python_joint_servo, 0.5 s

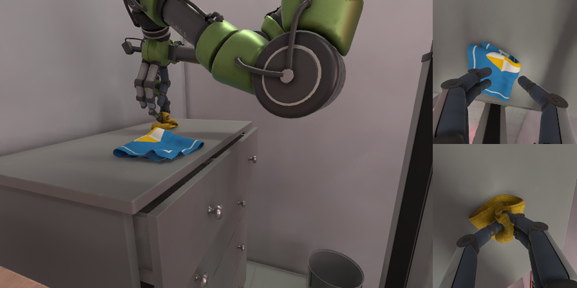R joints -14 38 63 15 -95 102, 681 -105 231, 6 -41 -91, 3 -91 41, 0, tips 0 -10 145, 12 6 147, -12 6 147. L joints -5 3 125 35 -99 123, 491 126 301, 17 2 -98, 28 -96 3, 45, tips 0 31 146, 12 -30 147, -12 -31 147. Torso joints 741. Base. Camera 90 542 328, 47 -85 -24, -88 -48 -2
right.servo_j([-0.237, 0.658, 1.092, 0.264, -1.650, 1.788])
right.gripper.move(0.000)
right.move_thumb(0.000, -0.010, 0.145)
right.move_index(0.012, 0.006, 0.147)
right.move_middle(-0.012, 0.006, 0.147)
left.servo_j([-0.095, 0.050, 2.177, 0.612, -1.731, 2.140])
left.gripper.move(0.045)
left.move_thumb(0.000, 0.031, 0.146)
left.move_index(0.012, -0.030, 0.147)
left.move_middle(-0.012, -0.031, 0.147)
torso.move(0.741)
base.move(0.000, 0.000, 0.000)

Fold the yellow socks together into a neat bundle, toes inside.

right.servo_j([-0.242, 0.668, 1.066, 0.253, -1.635, 1.798])
right.move_thumb(0.000, 0.000, 0.141)
right.move_index(0.012, -0.003, 0.143)
right.move_middle(-0.012, -0.003, 0.143)
